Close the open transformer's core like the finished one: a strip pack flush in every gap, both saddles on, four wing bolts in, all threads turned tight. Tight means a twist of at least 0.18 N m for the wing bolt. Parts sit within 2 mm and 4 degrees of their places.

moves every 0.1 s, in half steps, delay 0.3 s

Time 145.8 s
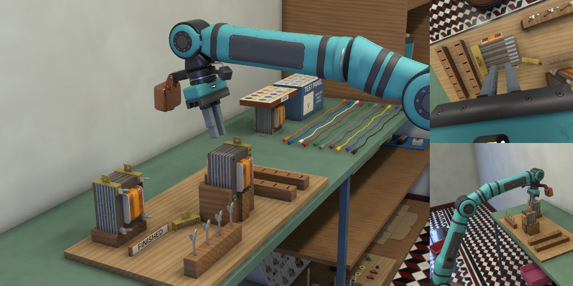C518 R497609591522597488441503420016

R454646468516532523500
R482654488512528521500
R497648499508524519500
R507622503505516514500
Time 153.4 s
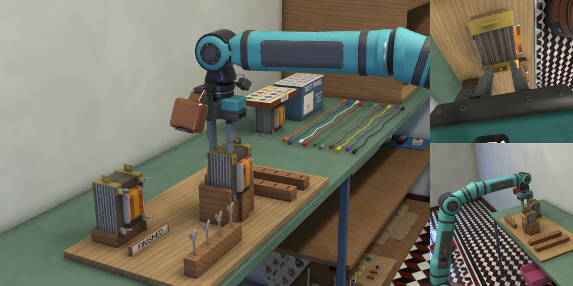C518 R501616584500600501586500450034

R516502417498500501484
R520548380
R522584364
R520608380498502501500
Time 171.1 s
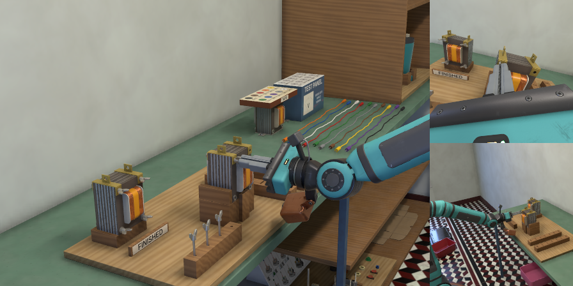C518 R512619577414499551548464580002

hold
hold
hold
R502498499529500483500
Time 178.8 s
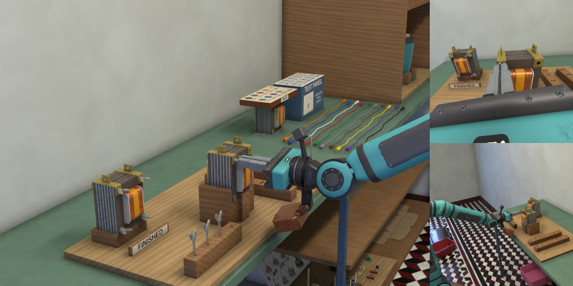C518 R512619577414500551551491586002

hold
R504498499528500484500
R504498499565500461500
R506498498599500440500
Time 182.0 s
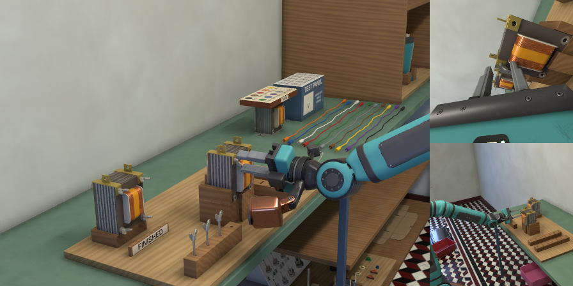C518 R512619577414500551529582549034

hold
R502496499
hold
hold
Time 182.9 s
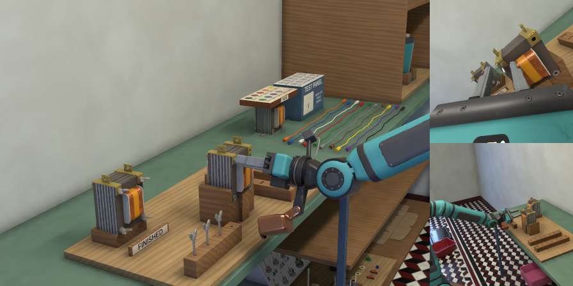C518 R512619577414500551545548575029

hold
R503496501498500501500
R503496501474500515500
R503496501437500538500
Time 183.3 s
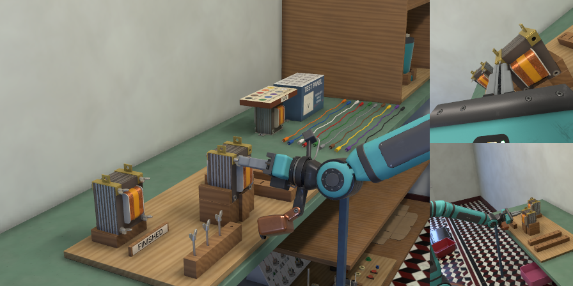C518 R512619577414500551545548576002

R500496500401500560500
R500496500380500572500
R502496499371498578500
R502496499368498580500
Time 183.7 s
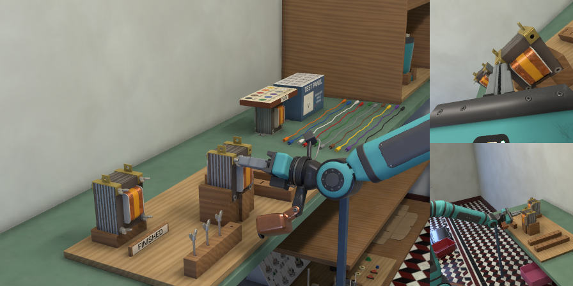C518 R512619577414500551541559570002

R502498499366498581500
R503498501366500581500
R503498501366500581500
R503498501366500581500
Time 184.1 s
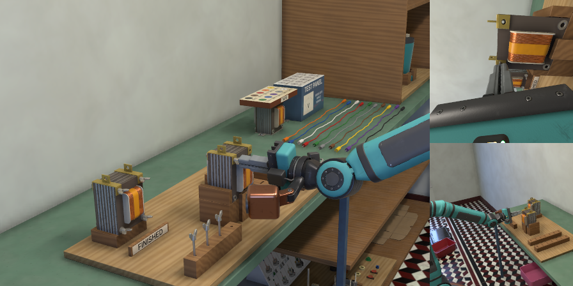C518 R512619577414500551504600506002

R503498501366500581500
R502498499366500581500
R502498499366500581500
R502498499366500581500
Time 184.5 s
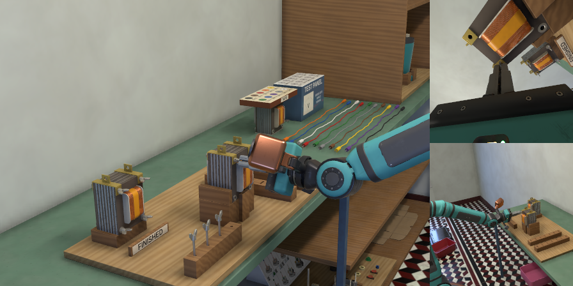C518 R512619577414500551469579447002

R503498501366500581500
R503498501366500581500
R503498501365500579500
R502498499365502579500
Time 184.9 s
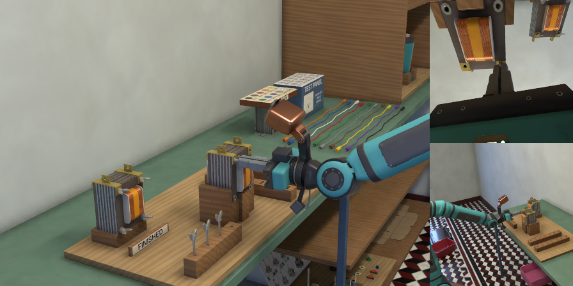C518 R512619577414500551450508414002

R502498499365500579500
R502498499365500579500
R502498499365500579500
R502498499364500578500
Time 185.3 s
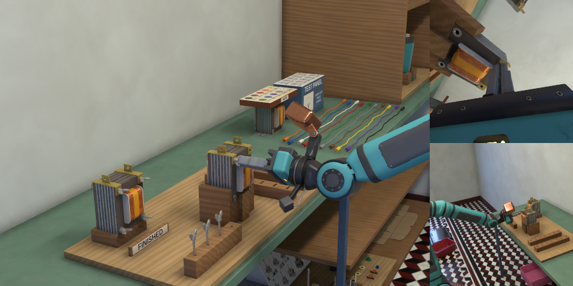C518 R512619578414499551464431437002

R502498499364498578500
R502498499365498579500
R502498499365498579500
R502498499365498579500
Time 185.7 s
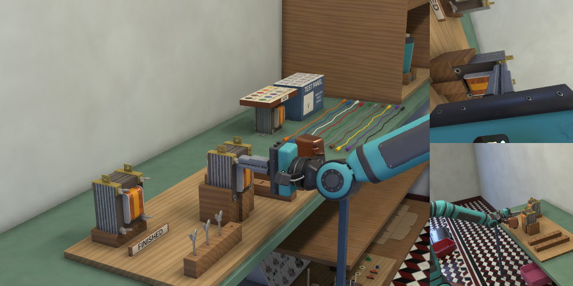C518 R512619578414499551502400502002

R502496499365498579500
R502496499365498579500
R502496499391498564500
R502496499430500543532
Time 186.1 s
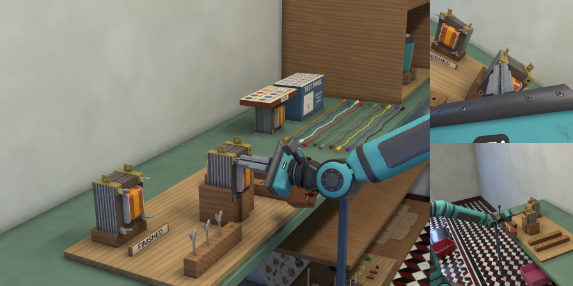C518 R512619578414500551539435565002

hold
hold
hold
R503498501
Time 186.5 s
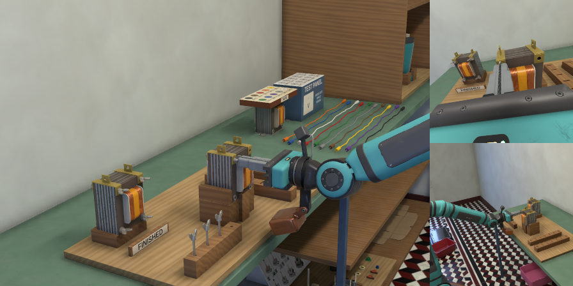C518 R512619578414500551551501586006

R504498499524498486500
R506498498560500464500
R505498497596500442500
R503498498619500429500
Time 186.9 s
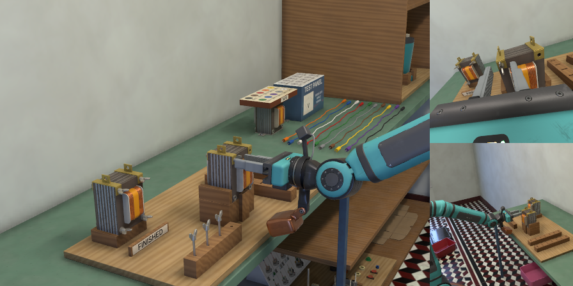C518 R512619578414500551551507586034

R502498499629500422500
R503498501633500422500
R503498501633502422500
R502498499633502422500
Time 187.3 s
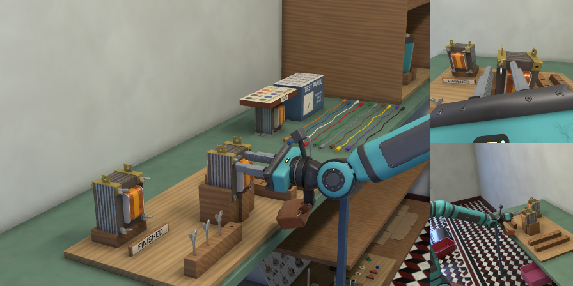C518 R512619577414500551547462579034

R502498499635502421500
R500496500635500421500
R500496500635500421500
R500496500635500421500
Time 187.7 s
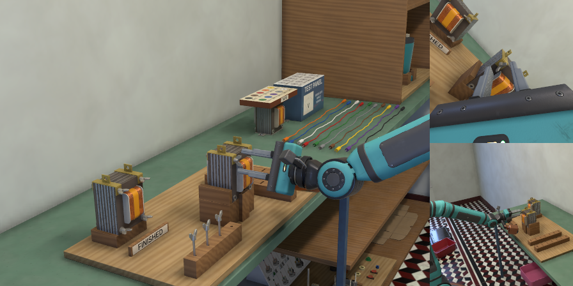C518 R512619577414500551518406530034

R500498500635500421500
R502498499635500421500
R502498499612500434466
R502498499575500457500
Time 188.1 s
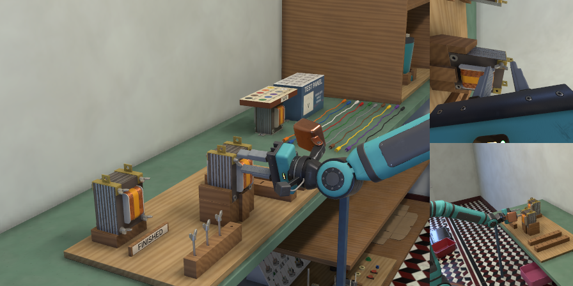C518 R512619577414500551476411460034

hold
hold
R503496501487500509500
R503496501453500530500
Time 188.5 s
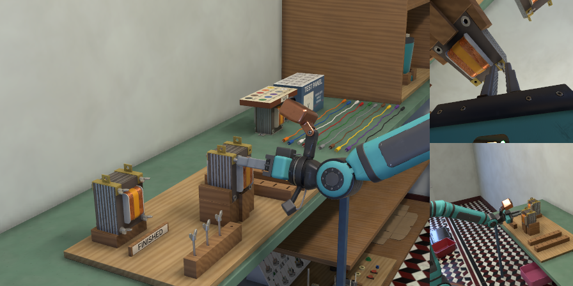C518 R512619577414500551452465420005

R503496501422500548500
R502496499402500559500
R502496499393500563500
R503496501391500564500
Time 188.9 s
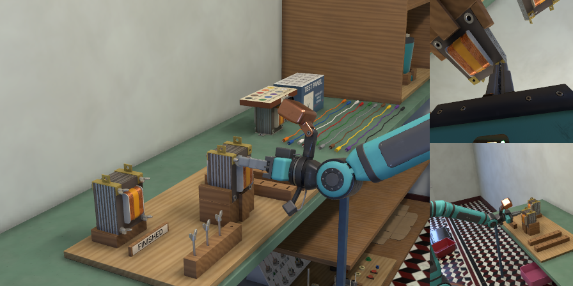C518 R512619577414500551452463420002

R503496501390500565500
R503496501388500566500
R503496501406500557500
R503498501437500538500
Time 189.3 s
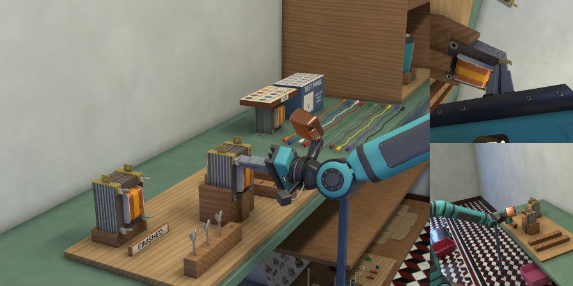C518 R512619577414500551472416453002

R502498499466500521500
hold
hold
hold
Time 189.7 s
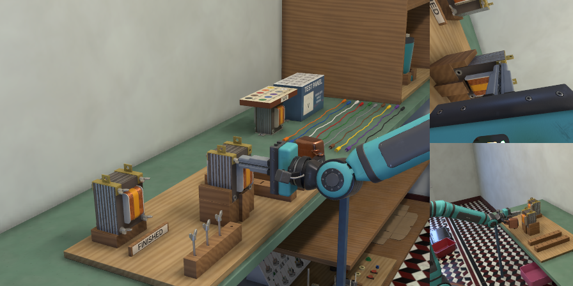C518 R512619577414500551501400501002

hold
R503498501497500502514
hold
hold
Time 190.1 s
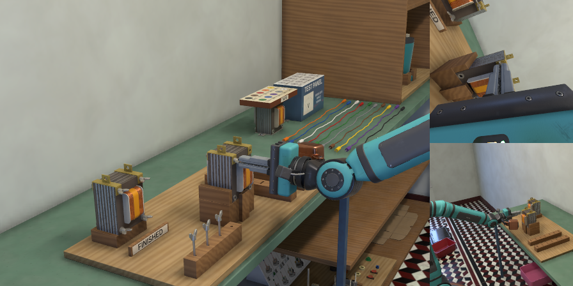C518 R512619577414500551504400506002

R502496499
R510496493504498495500
R526496482511496488500
R535498469523490473500
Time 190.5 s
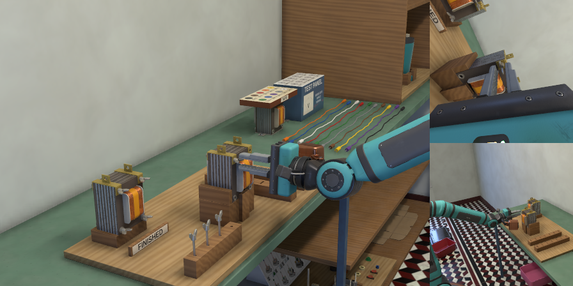C518 R512620578414500551505400507016

R536502456537484455500
R523504453551476439500
R508506451558470429500
R496506455561464427500
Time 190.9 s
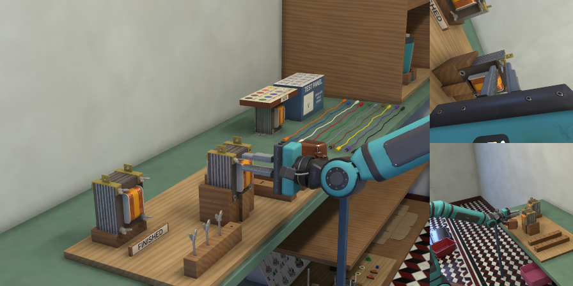C518 R514619576413502550499400503016

R488506457561460427500
R488504467555464436500
R490502475543470449500
R494502480531478464500
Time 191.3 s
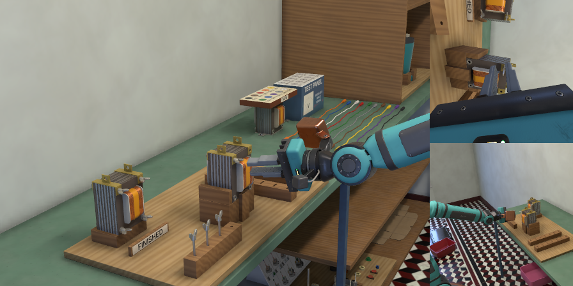C518 R516621568410522539465412468016

R493500483524480471500
R494500485520480477500
R495500486520480479500
R493500483525474473500
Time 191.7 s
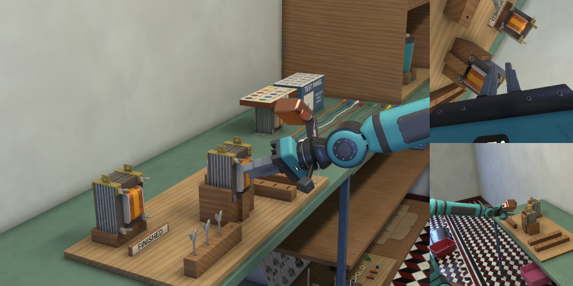C518 R514621564413537532451433444016

R491502477536464461500
R486502473546452450500
R484502470550442442500
R486504469552436441500
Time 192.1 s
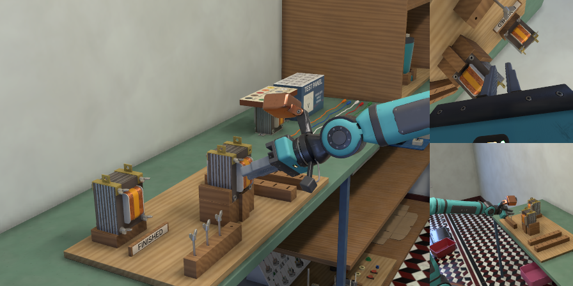C518 R513622562415545528449447432016

R486504469551432439500
R487504470547428441500
R487502470544426444500
R486504469541424446500
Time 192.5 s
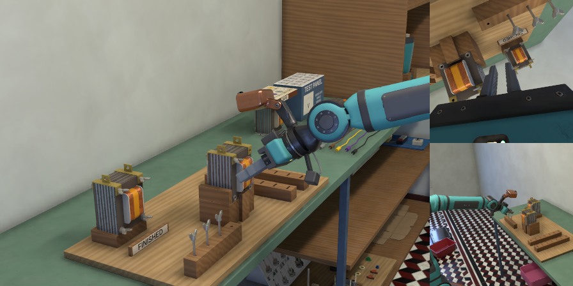C518 R511623558424562519461480410016

R485504467538422445500
R485504467533418446500
R485504467531416445500
R482508466525416447500
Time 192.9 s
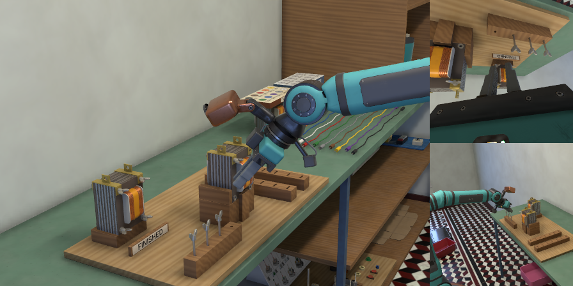C518 R508624553441580511497512401016

R479514469521414445500
R474526476513416445500
R471542489508420444500
R470556499503438452500
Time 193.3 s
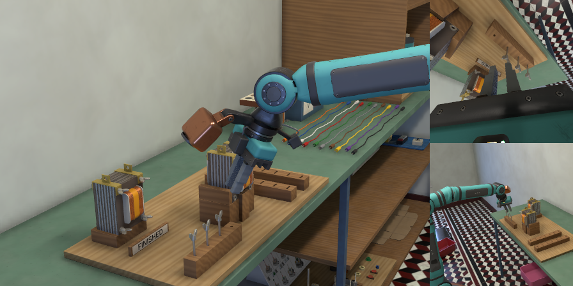C518 R506625548463593505545523413016

R477566506500460464500
R486558507499482477500
R495538503
hold
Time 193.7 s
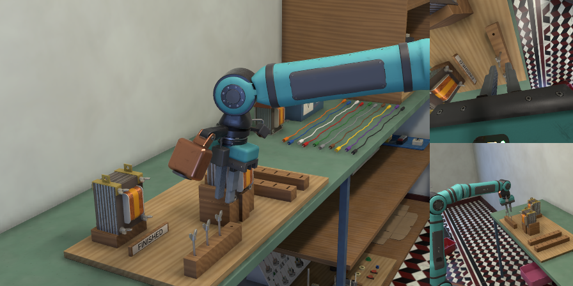C518 R501632546492600501583507445016

hold
hold
hold
R501496502
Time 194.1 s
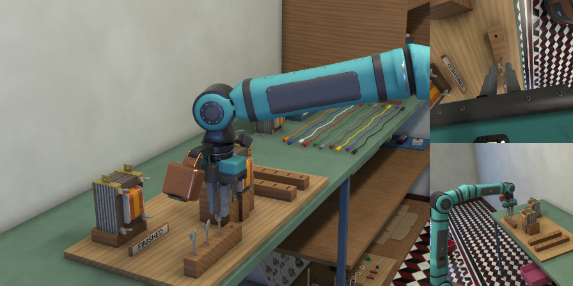C518 R499638546500600500586500449016

hold
R501496502
hold
hold
R503496501500500500483
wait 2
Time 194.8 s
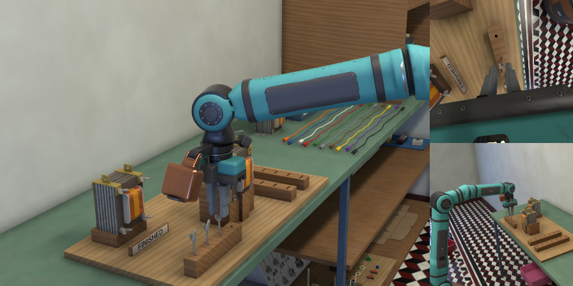C518 R499638546500600500586500449016

hold
R503484501
R503462501
R504430499501498504500
R512398499502496511500
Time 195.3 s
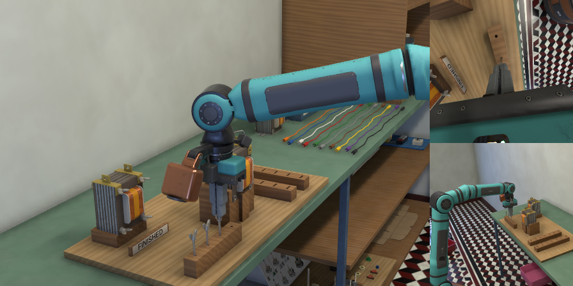C518 R499638546500600500586500449002

R527382501508486526500
R548384506514470546500
R569404516526456562500
R584430528536448570500
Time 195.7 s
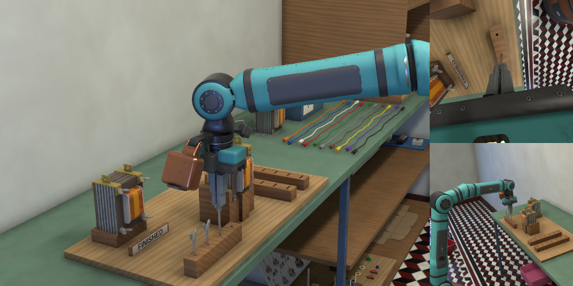C518 R499630546499600500586501450002

R592458539544446569500
R592482546554446565500
R590498550563448561500
R587508550570452557500
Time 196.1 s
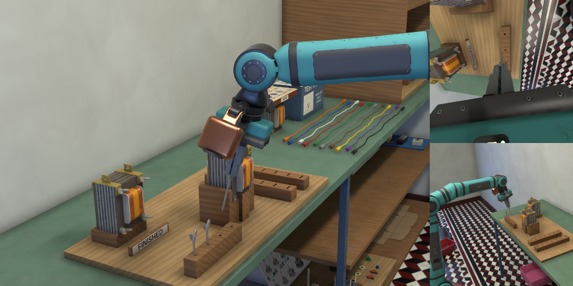C518 R507615548471595507590530468002

R581514549576458552500
R577520549581464549500
R571522551587470543500
R566524554591476537500
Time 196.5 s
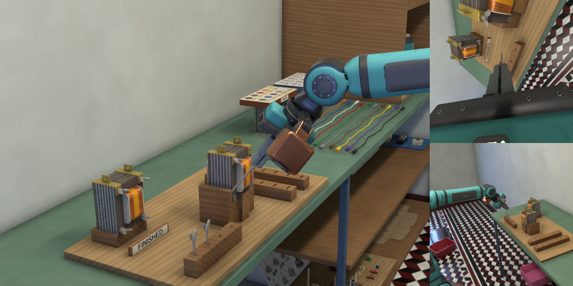C518 R521613555437575520577563507002

R559524554592484532500
R553522553586490526500
R548518557580496521500
R544510569574506517500
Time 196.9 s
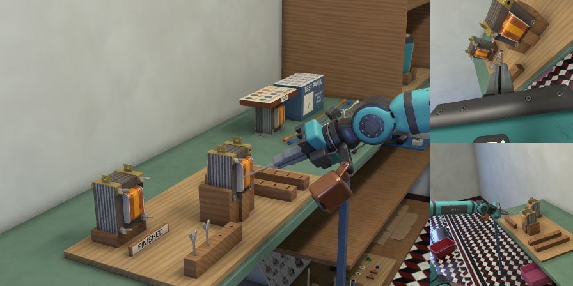C518 R532616563417545534556566549002

R536504582569512513500
R516500581553512510500
R493496565532510505500
R485496542
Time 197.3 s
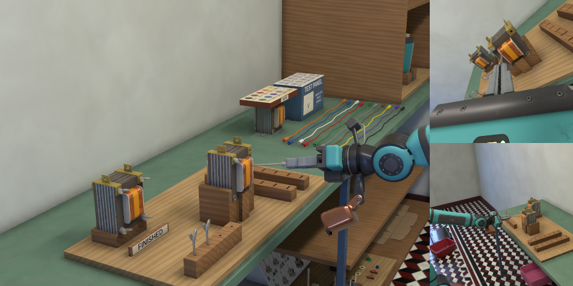C518 R539620572411516543546544577002

R487496521
hold
R498498501
hold
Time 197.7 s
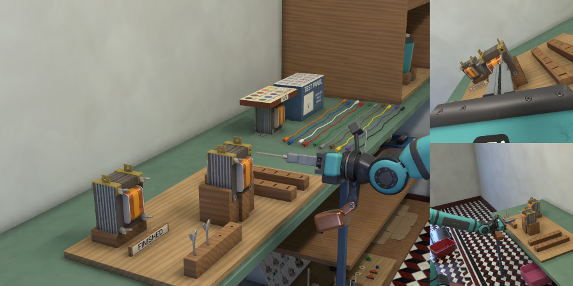C518 R539620583414502550549528583002

hold
R494498502501500502500
R488496503
R478498510
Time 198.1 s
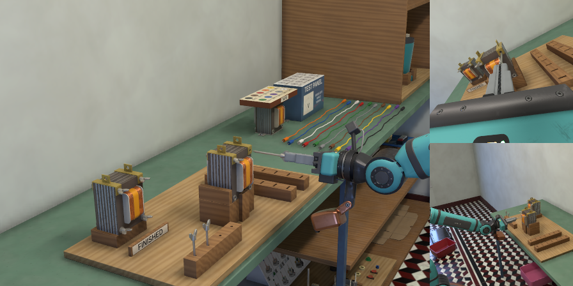C518 R539620584414502551549528583002

R471496515501500502500
R461498524
R453498530
R445498533
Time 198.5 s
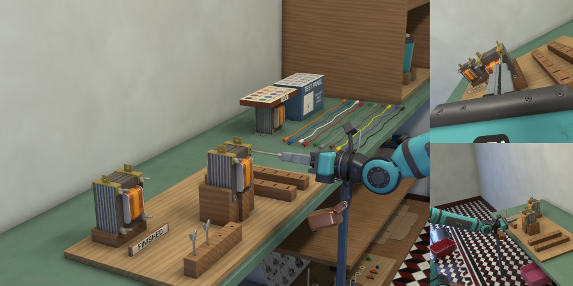C518 R536620585414501551549528583002

R443498534
R450498529
R459496525
R471498517
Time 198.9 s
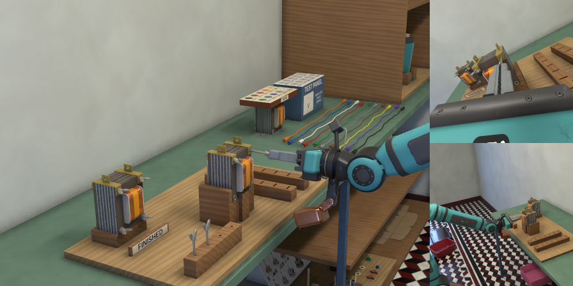C518 R529620589414501551549527583002

R479496512
hold
hold
hold
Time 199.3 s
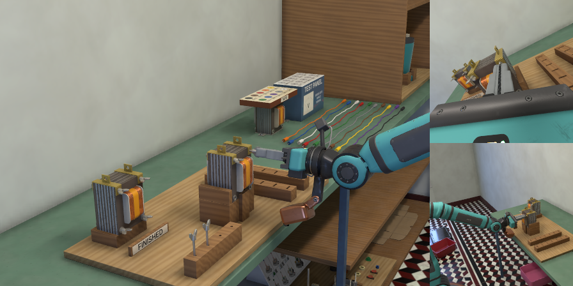C518 R522620593414501551549527583002

R498498501462500523500
R498498501425500546500
R497498499391500567500
R497498499375500575500
R497496499370500579500
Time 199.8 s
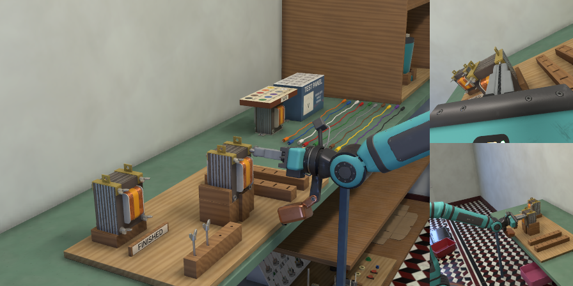C518 R522619594414501551548536580002

R497496499366500581500
R498496501366500581500
R498496501368500583500
R498496501368500583500
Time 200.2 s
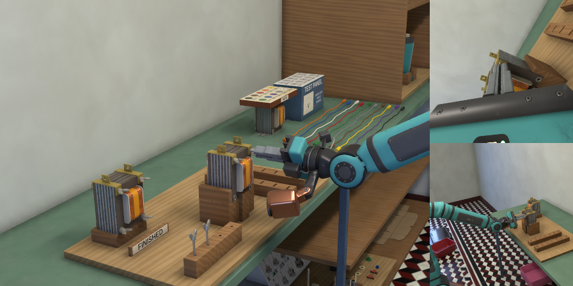C518 R522619594414500551527585545002

R498496501368500583500
R498496501366500581500
R498496501365500582500
R498496501365500582500
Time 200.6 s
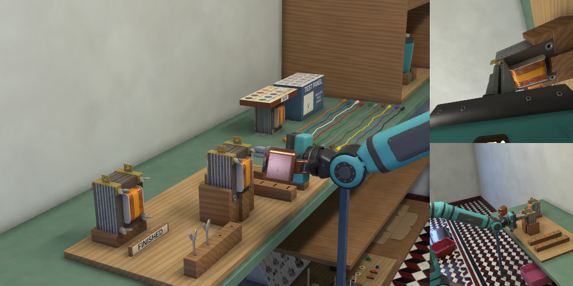C518 R522619594414500551486596476002

R498496501365500582500
R499496503366500581500
R499496503366500581500
R499496503366502581500
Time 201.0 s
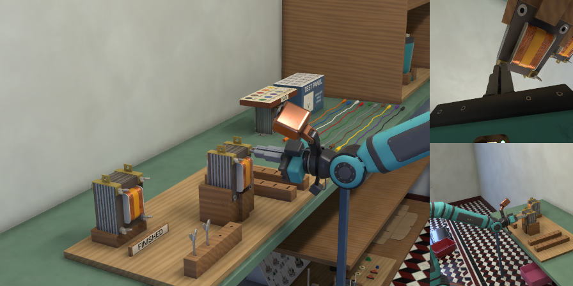C518 R522619594414500551452534419002

R499498503366502581500
R499498503365502579500
R499498503365500579500
R499498503364500581500
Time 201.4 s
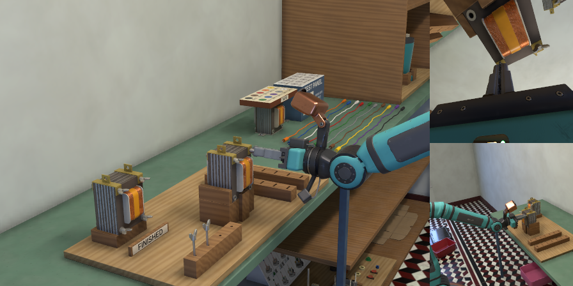C518 R522619594414499551453463420002

R498498501364500581500
R498498501365500579500
R498498501369500577500
R498498501370500576500
